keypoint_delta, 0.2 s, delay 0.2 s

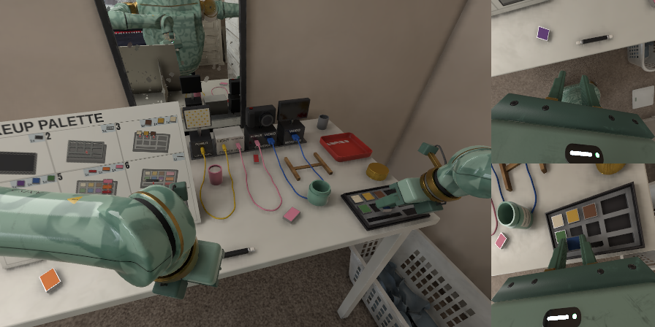R 351 439 391, -24 87 43, 96 16 21, 25. L -85 389 193, 5 96 29, 98 1 -18, 29. Base. Camera 489, 0 62 78, 100 0 0

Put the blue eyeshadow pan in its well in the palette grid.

R499504508524504505477496494 L500500500 B500500500
